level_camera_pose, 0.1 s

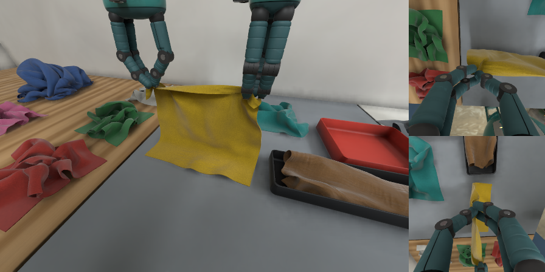R 80 82 226, 0 100 -1, -30 -1 -96, 0, tips 0 -7 146, 12 1 145, -12 5 147. L -97 82 278, 0 100 -1, 96 0 -29, 0, tips 0 4 146, 12 -8 148, -12 -2 145. Base. Head 0 38. Camera 248, 0 62 79, 100 0 0
R520520306500600499470499404000t500500500i500500500m500500500 L476520320500600499596500471000t500500500i500500500m500500500 B500500500 E500500

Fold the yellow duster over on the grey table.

R521524310500600499470499404001t500513494i500494497m500488494 L477524324500600500596500472000t500486493i500514494m500507497
